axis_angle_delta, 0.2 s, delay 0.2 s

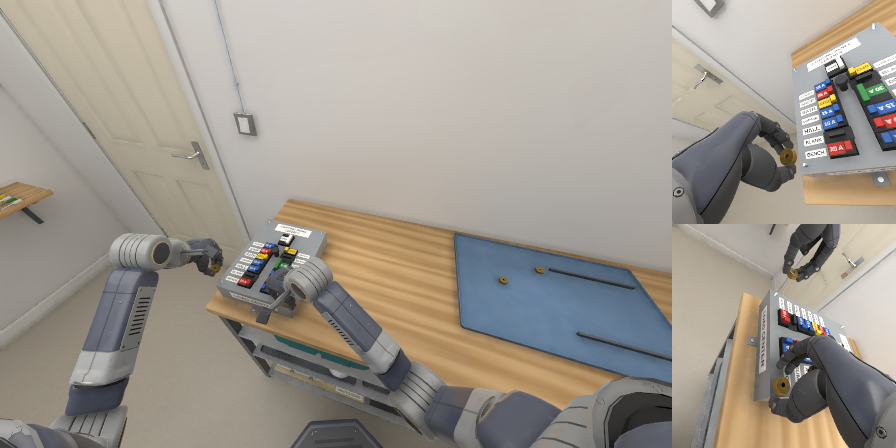R 438 126 85, 0 1 -100, 71 71 1, 40, tips 14 18 124, 24 73 126, 6 73 126, -10 40 64, -22 39 58. L 516 325 143, 0 0 -100, -100 1 0, 17, tips 14 -31 124, 24 -64 126, 7 -64 125, -10 -43 56, -22 -42 51. Base. Head -3 43. Camera 117 -2 671, 73 -4 -68, -5 -100 0

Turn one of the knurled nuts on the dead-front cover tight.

right position: 0.2 -0.6 1.9; rotation: -0.06 0.01 1.00 8.4; gripper: 3.6; thumb: 0.1 0.3 0.0; index: -0.1 -0.1 -0.1; middle: 0.0 -0.1 0.0; ring: 0.0 0.0 0.1; little: 0.0 0.0 0.1
left position: 0.0 0.0 0.0; gripper: 0.2; thumb: 0.1 -1.2 -0.3; index: -0.1 0.7 -0.3; middle: 0.0 0.6 -0.2; ring: 0.0 0.1 0.0; little: 0.0 0.0 0.0
base: 0.0 0.0 0.0
